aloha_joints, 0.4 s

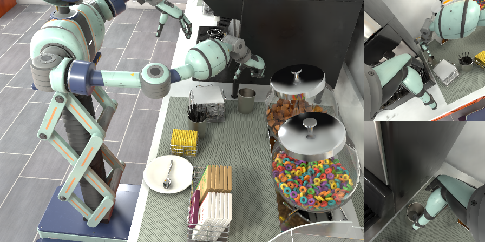R joints 86 2 -72 48 67 -61 35, 731 73 170, -6 24 -97, 96 26 0, 69, tips 15 -12 123, 15 101 125, 7 43 74, -10 40 66. L joints 112 39 -75 130 84 -102 88, 420 98 321, 1 0 -100, -100 0 -1, 96, tips 15 12 123, 21 -106 124, 4 -106 125, -13 -107 122. Torso joints 457. Camera 591 -1174 947, -8 77 -64, 99 11 0
[1.962, 0.678, -1.306, 2.262, 1.461, -1.773, 1.544, 1.00, 0.015, 0.012, 0.123, 0.021, -0.106, 0.124, 0.004, -0.106, 0.125, -0.013, -0.107, 0.122, 1.499, 0.032, -1.262, 0.836, 1.167, -1.062, 0.608, 0.72, 0.015, -0.012, 0.123, 0.015, 0.101, 0.125, 0.007, 0.043, 0.074, -0.010, 0.040, 0.066, 0.457]

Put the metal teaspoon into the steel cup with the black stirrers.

[1.964, 0.675, -1.306, 2.261, 1.462, -1.775, 1.546, 1.00, 0.015, 0.012, 0.123, 0.021, -0.106, 0.124, 0.004, -0.106, 0.125, -0.013, -0.107, 0.122, 1.509, 0.093, -1.281, 0.931, 1.169, -1.088, 0.656, 0.67, 0.015, -0.006, 0.124, 0.015, 0.100, 0.125, 0.007, 0.043, 0.074, -0.010, 0.040, 0.066, 0.457]
